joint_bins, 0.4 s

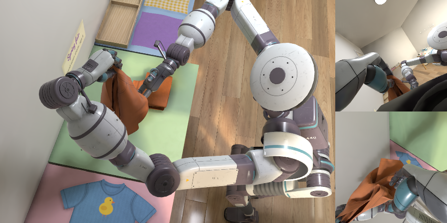R joints 140 57 -101 128 105 2 158, 664 41 1163, 15 82 56, 38 47 -80, 59, tips 21 18 153, 30 97 155, 6 98 155. L joints 135 25 -39 52 136 -107 -45, 744 143 1383, -20 -53 -82, 29 77 -57, 0, tips 21 -55 151, 29 -70 155, 6 -66 152. Torso joints 284. Base. Camera 481 874 2389, 5 -52 -85, -98 -19 6

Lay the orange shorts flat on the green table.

176 119 79 131 157 148 116 129 128 128 128 128 129 128 128 128 128 128 128 128 128 128 128 128 0 128 128 128 128 128 128 128 128 128 128 128 128 128
